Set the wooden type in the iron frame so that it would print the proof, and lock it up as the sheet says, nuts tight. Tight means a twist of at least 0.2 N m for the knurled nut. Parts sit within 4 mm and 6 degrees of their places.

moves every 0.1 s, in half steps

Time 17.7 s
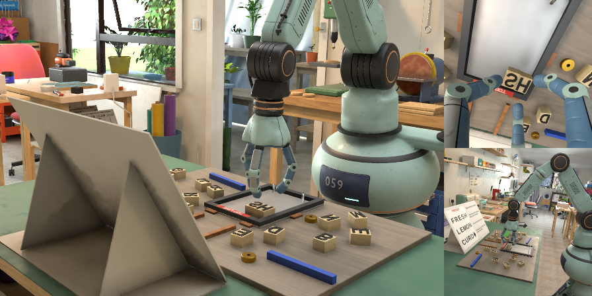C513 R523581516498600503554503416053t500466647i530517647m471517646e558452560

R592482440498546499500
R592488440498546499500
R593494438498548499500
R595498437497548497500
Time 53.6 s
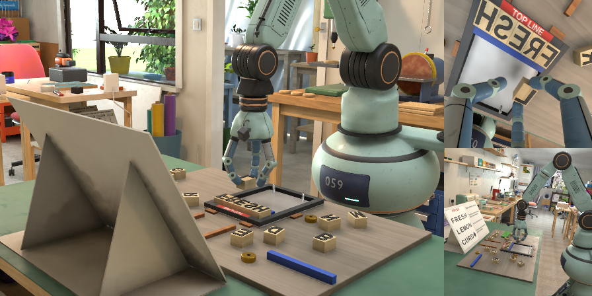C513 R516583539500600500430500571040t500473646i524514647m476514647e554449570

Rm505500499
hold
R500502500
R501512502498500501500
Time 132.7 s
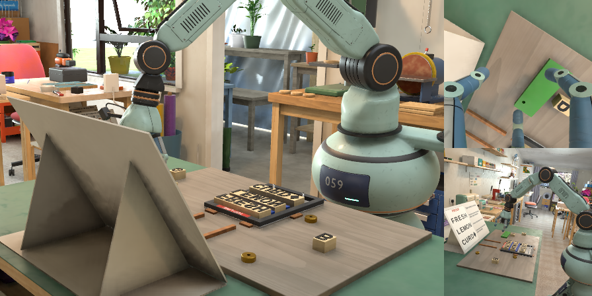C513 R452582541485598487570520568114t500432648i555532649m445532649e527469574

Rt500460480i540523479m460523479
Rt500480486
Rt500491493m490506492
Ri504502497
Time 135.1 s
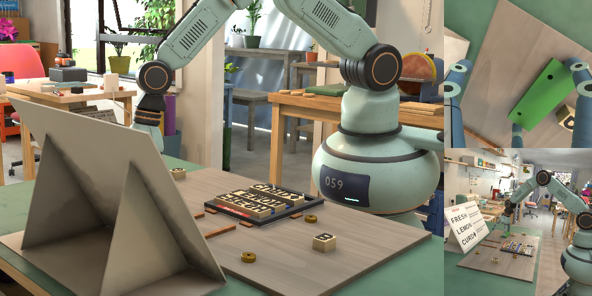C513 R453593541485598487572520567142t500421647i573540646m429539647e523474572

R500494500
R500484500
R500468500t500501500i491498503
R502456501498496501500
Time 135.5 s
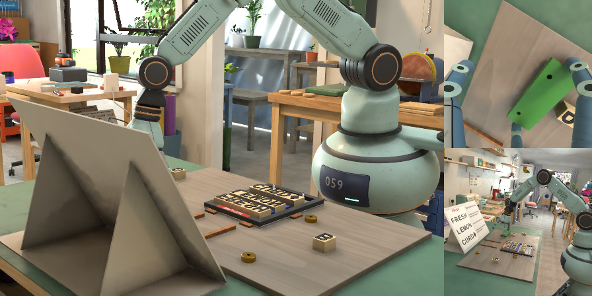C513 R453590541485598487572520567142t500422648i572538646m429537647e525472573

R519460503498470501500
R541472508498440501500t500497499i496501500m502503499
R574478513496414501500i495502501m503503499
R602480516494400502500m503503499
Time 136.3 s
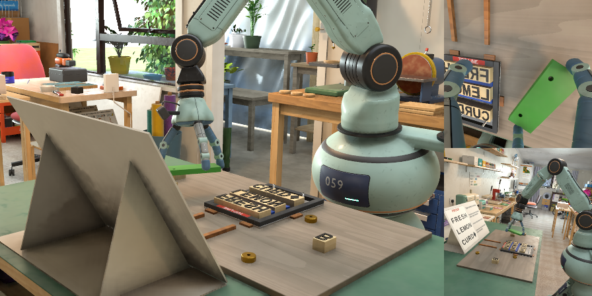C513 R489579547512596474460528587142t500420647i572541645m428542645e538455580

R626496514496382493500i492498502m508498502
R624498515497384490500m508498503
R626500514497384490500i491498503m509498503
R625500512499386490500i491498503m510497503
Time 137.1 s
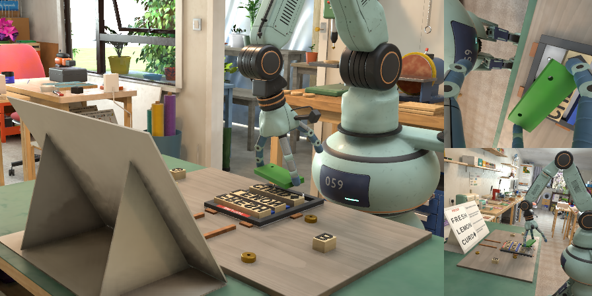C513 R542580555533592521422539451142t500420647i572541645m429541646e556447571

R532512502503452495500i488497504
Rm512497504
Ri487497504m513497504
Ri486497504
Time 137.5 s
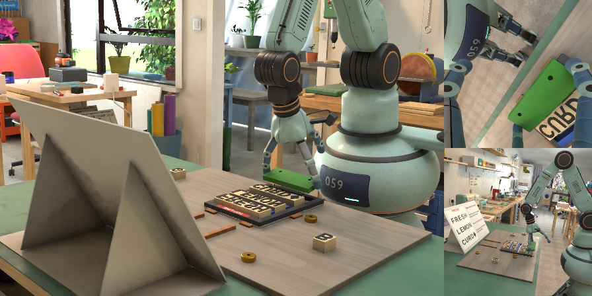C513 R546581556529591529435541436142t500420647i572540646m429540646e557448568

hold
Ri485497504m514497504
R499504498i484497504
R497510497m515497504
R494510493500498500500i484497504
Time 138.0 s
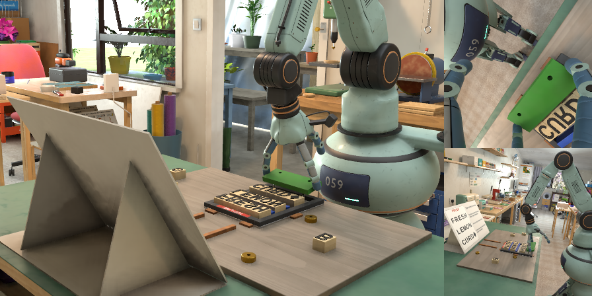C513 R545582556530591529435541436142t500420647i571540646m429540646e557449567

R489506490i484497504m516497504
R487504489i483497504
R486504487i483497505m517498504
R486504487i482497505
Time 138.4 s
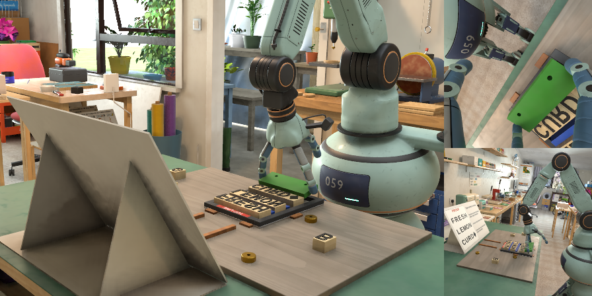C513 R543583553529591529435542436142t500420647i571540646m429539646e555451565

R487504489498500501500m518498505
R495504495492500508500i481497505
R505504503486500516500m519498505
R508502508482500519500i481497505
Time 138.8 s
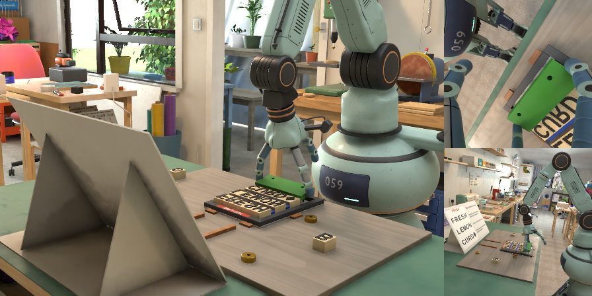C513 R542585552524594524433534434142t500420647i571540646m429540646e556449567

R508502508482500519500i480497505m520498505
R503502503489500511500
R500500500495500505500m521497505
Ri479497505
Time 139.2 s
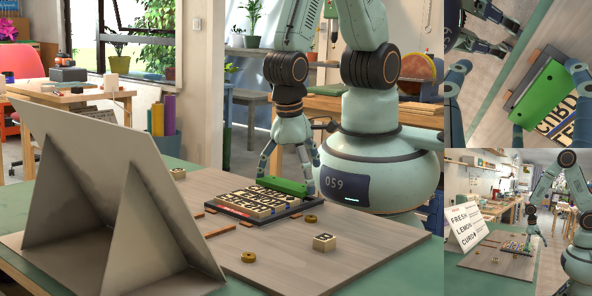C513 R542585553515598515431522431142t500420647i571540646m429540646e560446570

Rm522497505
Ri478497504
R502502501498500499500m523497504
R502504501i477497504
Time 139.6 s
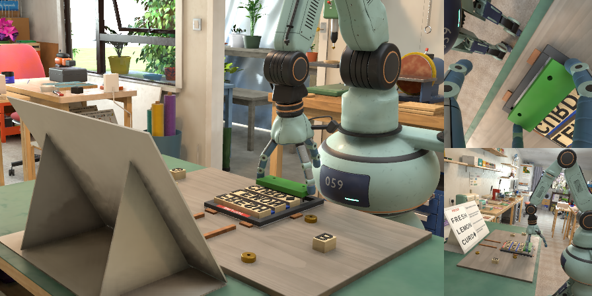C513 R543585553516598514431521431142t500420647i571540646m429540646e560446571

R501504502498502499500m524496505
R500506500
R500506500i476497505
R500506500m524496505
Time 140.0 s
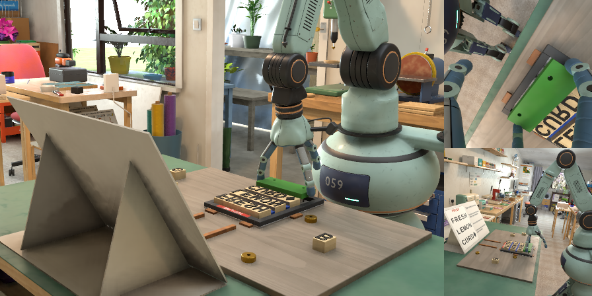C513 R543586553516598513430521431142t500420647i571540646m429540646e559446570

Ri475497505m525496505
hold
Ri474496505m526496505
hold
Ri474496506
R500504500i473496506m527496506
R500508500499498502500
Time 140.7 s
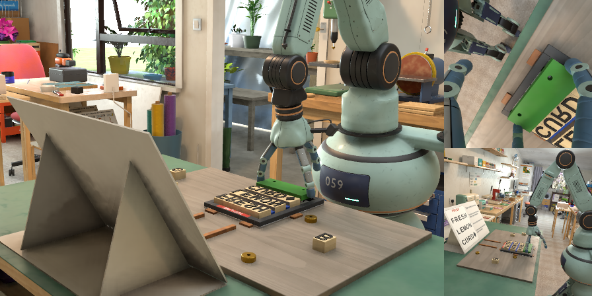C513 R543588553516598513430521431142t500420647i571540646m429540646e558447570

R500508500i472496506
R502506499t500495499i477499506m523498506
R502504501t500483491i490506500m510506500
Ri493508498m507507498
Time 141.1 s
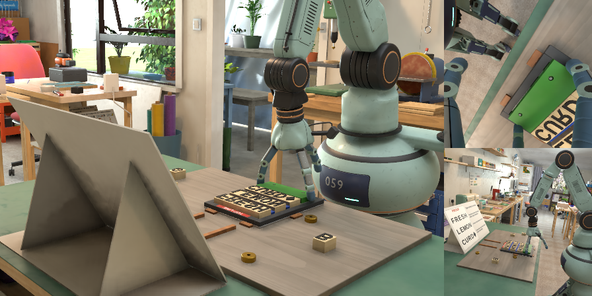C513 R543589553515598513431520431142t500410643i571543645m429543645e558447569

R503500503i496508497m504507497
R503498503499500502500t500496497i498506497m502507497
Ri500506497m500506497
Ri501506497m498506497
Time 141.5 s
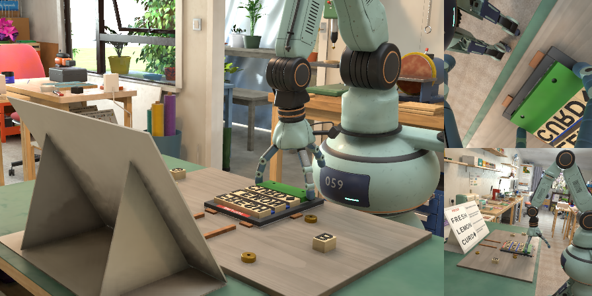C513 R544589554515598513431519431142t500403637i572550641m428549641e558447569

Ri503504497m497505497
Ri510498497m491499497
Ri510496498m490497498
R500496500i509496498m491496498
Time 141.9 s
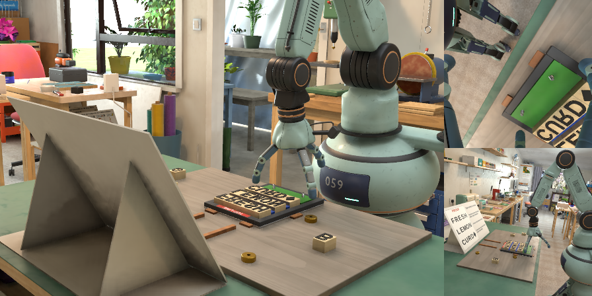C513 R543589554514598512431519431142t500403637i580550638m421551638e558447569

R500488500
R500474500
R500462500t500507504i497498503m503497503
R498468492500496500500t500514509i490494508m510494508
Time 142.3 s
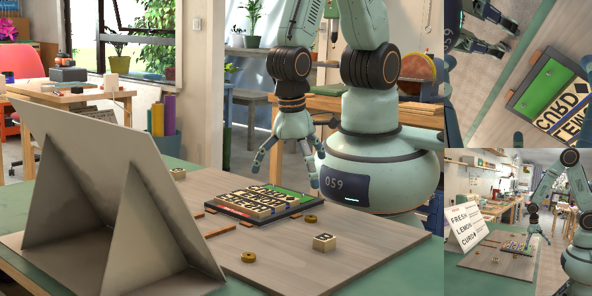C513 R543582553514598512431519430142t500406639i583548638m417548638e562444573

R493480481500494500500
R485486460498490501500t500510505i489494507m510494507
R479488446499488502500t500508502i489493504m511494504
R477490438499488502500t500507501i490494502m511494502
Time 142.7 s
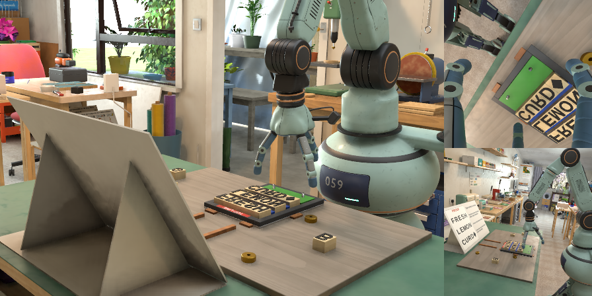C513 R540579544512598513436517425142t500420647i569540646m430540646e563444572

R477494438497488503500t500504500i490494501m510494501
R475496438497488503500t500503500i489494500m510494500
R476496440497488503500t500504500i490494500m510494500
R477498438497488503500t500510500i490494500m510494500
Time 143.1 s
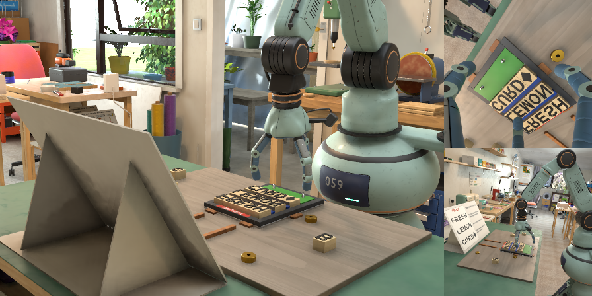C513 R535578530509599512443515419121t500426647i557533647m443533647e562447566

R477498438496488501500t500510500i490494500m510494500
R475498438494488502500t500510500i490494500m510494500
R475498438495488503500t500508500i490494500m510494500
R478500440497488503500t500508500i490494500m510494500
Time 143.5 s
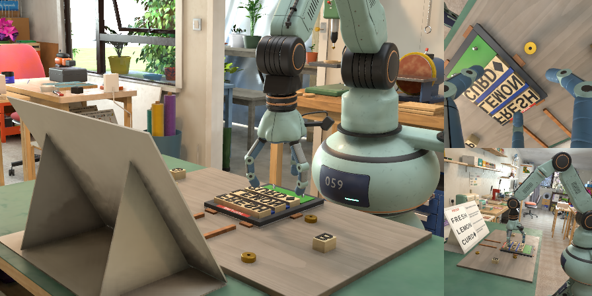C513 R530578516507599510451512414095t500438647i545526647m455526647e560451560

R478502440497488503500t500508500i490494500m510494500
R475502438497488503500t500509500i490494500m510494500
R475502438496488501500t500510500i490494500m510494500
R478502440494488502500t500510500i489494500m510494500
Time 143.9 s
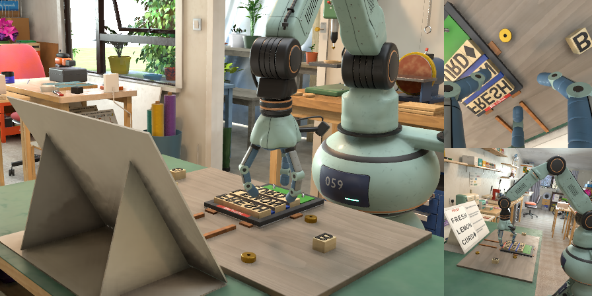C513 R525578502505600508459509409070t500449647i534519647m466520647e557457553

R477502438495488503500t500511500i489494500m511494500
R476504440497488503500t500512500i490495500m510494500
R475504438496488501500t500512500i495497500m505497500
R475506438494488502500t500513500i497498500m504498500
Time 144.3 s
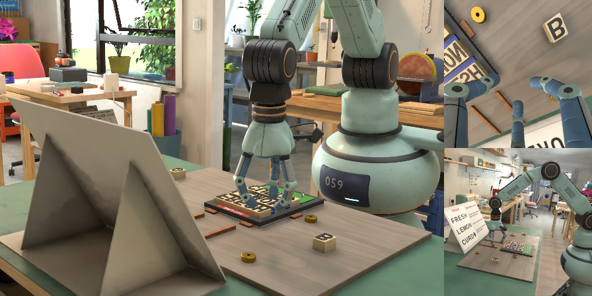C513 R520579488503600506467507406046t500463647i524514647m476514647e555465546

R476506440495488503500t500512500
R478508440497488503500t500506498i490494497m510494497
R477508438496488501500t500504500i499500500m501499500
R475512438494486502500t500502500
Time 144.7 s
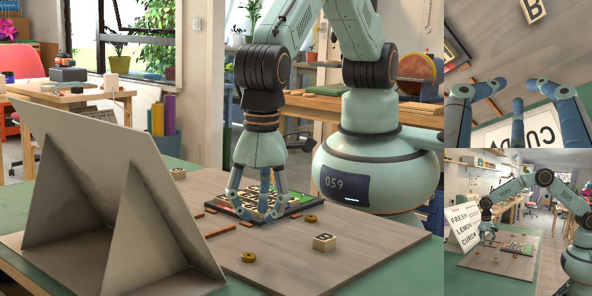C513 R515581476502600504475504403031t500472646i519511645m481511645e552474539

R476514440494488502500i504502501
R483514453496490501500
R490514472497492503500m499501500
R494510487
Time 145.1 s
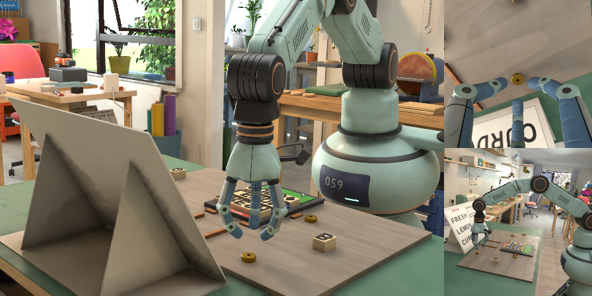C513 R511584466500600501484501401036t500474647i522513647m478513647e550483533

R497502497498498501500
hold
R500500500
R500502500
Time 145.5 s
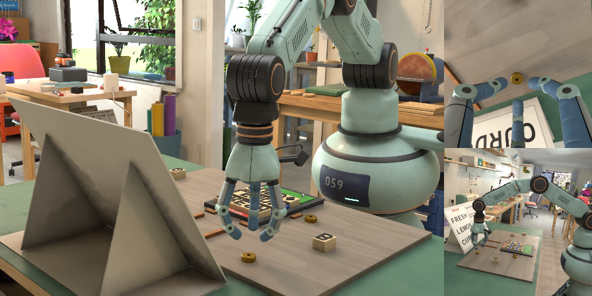C513 R511584466500600501484501401036t500474647i522513647m478513647e550484533

R498514501
R496530501
R496538499500502500500
R498540501
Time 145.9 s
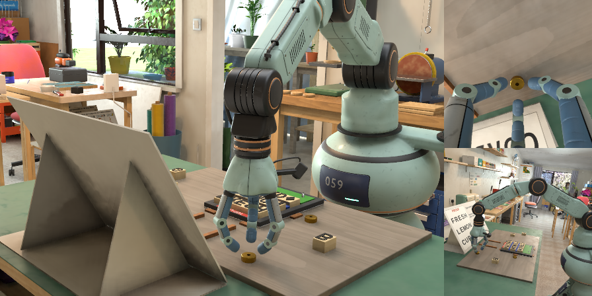C513 R510591466500600501483501401036t500474647i522513647m478513647e549487532

R500532500
R500522500501500502500t500505500i496498500m504498500
R500510500t500510500m509495500
Rt500505500i496498500m504498500
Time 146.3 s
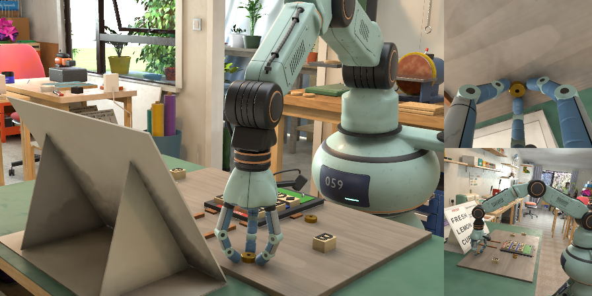C513 R510595466500600501483501401030t500478647i520512647m480511647e549490531

Rt500505500i496498500m504497500
Rt500501500i496498500m501499500
Ri496498500
Rt500503498i497498498m504498498
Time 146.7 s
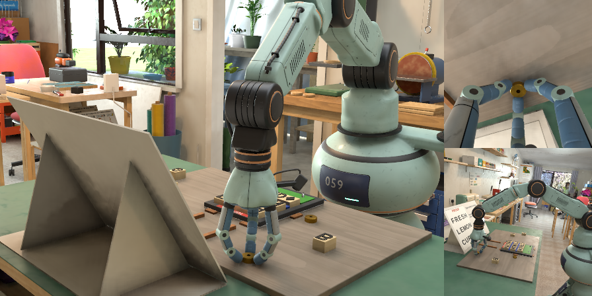C513 R511595466500600501483501401023t500481647i517510647m483510647e549490531

Rt500504498i496498498m506497497
Ri497498498
R500494500m505497498
R500486500m504497498
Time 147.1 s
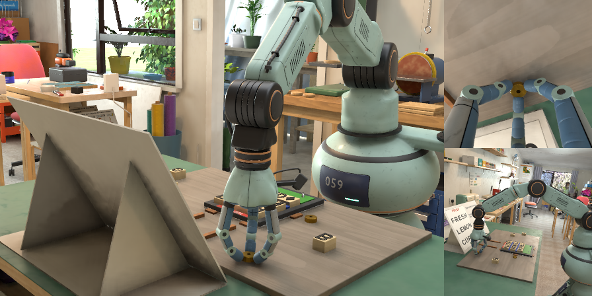C513 R510594466500600501483501401021t500482646i516509646m484510646e549489531

R500470500
R501456502500496500500
R509458516500474500500
R518472537500448500500
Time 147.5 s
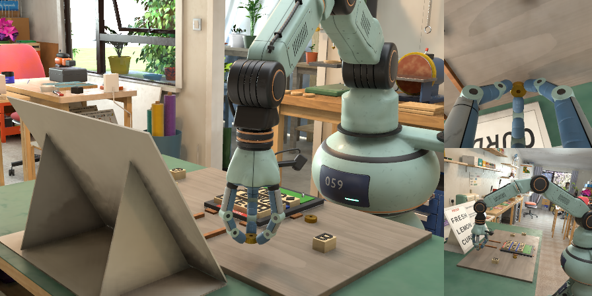C513 R512586468499600501497501400021t500482646i517509646m484510646e550483533

R533478570500424500500
R550480601502404499500t500504499i495498498m505496498
R558484615502398499500t500505498i495497497
R558490615502398499500i494497497m506495497
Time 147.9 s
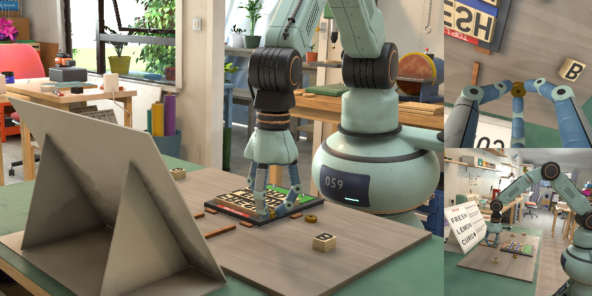C513 R522582490499600500563501422021t500482646i516509646m484509646e555465545

R556494617502394499500
R557496619504394499500i495497498
R559500619504394499500m506496497
R558504617502396499500
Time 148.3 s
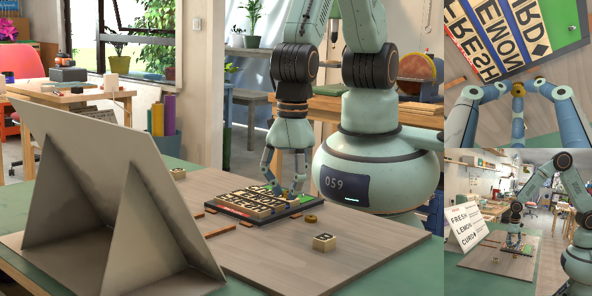C513 R532582513500600500598501481021t500482646i516510646m484509646e562451559

R558508617502394499500
R555512614502398499500
R542518586502412499500
R528520557502426499500
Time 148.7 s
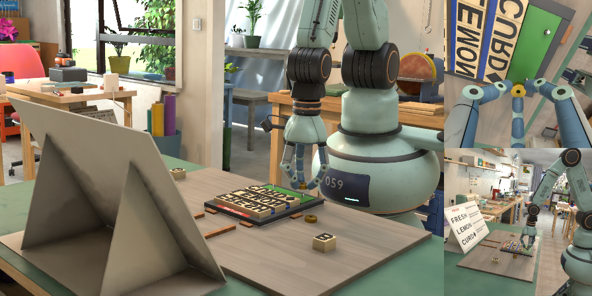C513 R544584537500600500584500554021t500482646i516510646m484509646e566444569

R513512526502458499500
R504504507502486499500
R500500500502498499500
R500500500
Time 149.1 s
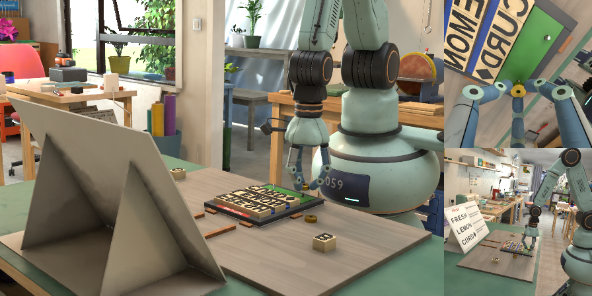C513 R545586540500600501573499569021t500482646i516510646m484509646e566444569

Rt500506498i495496498m507496497
R498502501i495495497m508496496
R499504502t500506497i494495497
R499506502
